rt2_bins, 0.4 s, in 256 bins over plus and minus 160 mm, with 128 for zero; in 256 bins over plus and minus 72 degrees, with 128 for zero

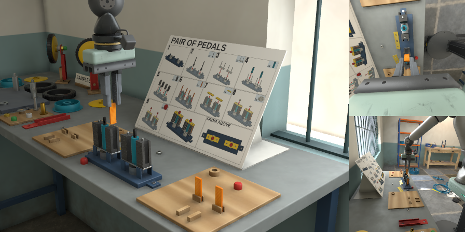R 486 -188 925, 0 0 -100, -100 1 0, 15. Camera -54 -1015 1196, 63 71 -30, 75 -67 -1

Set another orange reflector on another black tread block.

0 128 129 123 128 128 128 255
